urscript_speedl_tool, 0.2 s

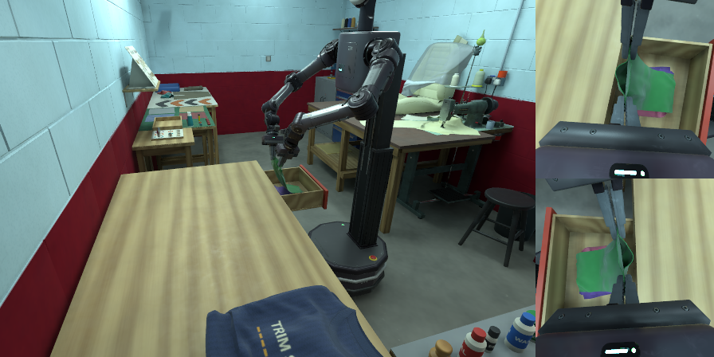R 29 577 1503, 3 87 -50, -93 -16 -33, 3. L 66 577 1415, -31 89 32, 90 18 39, 3. Base. Camera 1463, 0 42 91, 100 0 0

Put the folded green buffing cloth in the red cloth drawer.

speedl(in_tool([-0.008, 0.013, 0.045, 0.02, -0.04, -0.04]), a=5) # right
rq_move(255) # right
speedl(in_tool([-0.029, -0.009, 0.036, 0.02, -0.01, -0.04]), a=5) # left
rq_move(255) # left
set_base([0.000, 0.000, 0.00])
